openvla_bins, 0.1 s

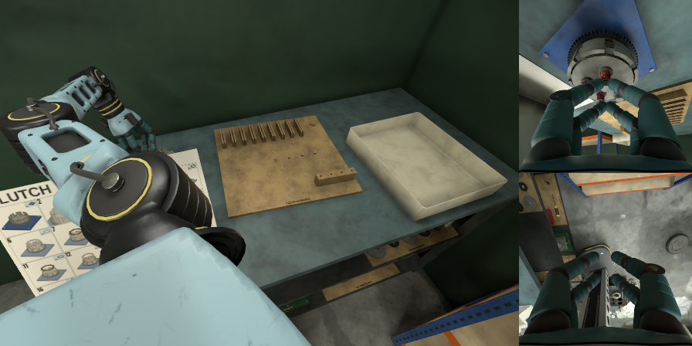R 462 318 211, 0 66 75, 25 73 -64, 15, tips 19 -16 131, 19 15 131, -19 16 131, -19 -16 131. L -345 -72 752, 37 69 62, 30 -72 62, 4, tips 19 10 130, 19 -10 130, -19 -4 129, -19 7 129. Base. Head 58 49. Camera 642, 0 -66 -75

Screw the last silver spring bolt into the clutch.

128 128 128 128 128 128 34 128 128 128 128 128 128 128 128 128 128 128 128 126 129 128 128 158 163 0 128 128 128 128 127 129 128 127 129 128 128 128 128 128 128 128 128
